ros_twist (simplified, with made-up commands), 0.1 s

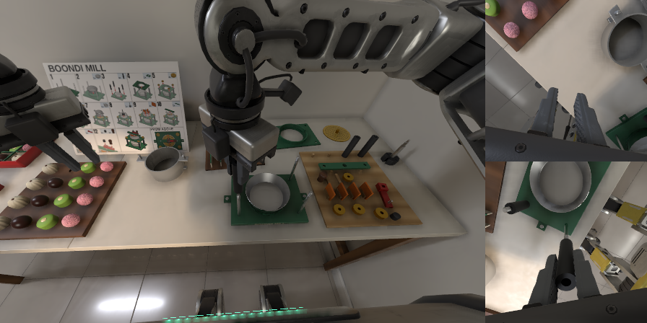R 299 -6 1055, 0 0 -100, -78 -63 0, 19. L 341 290 1061, 0 0 -100, 57 -82 0, 22. Base. Camera 118 -4 1294, 66 -4 -75, -6 -100 0

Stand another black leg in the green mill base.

right_twist: {linear: {x: -0.002, y: -0.006, z: -0.016}, angular: {x: 0.00, y: 0.00, z: 0.00}}
right_gripper: {position: 0.000}
left_twist: {linear: {x: 0.000, y: 0.000, z: 0.000}, angular: {x: 0.00, y: 0.00, z: 0.00}}
left_gripper: {position: 0.022}
cmd_vel: {linear: {x: 0.000, y: 0.000}, angular: {z: 0.00}}
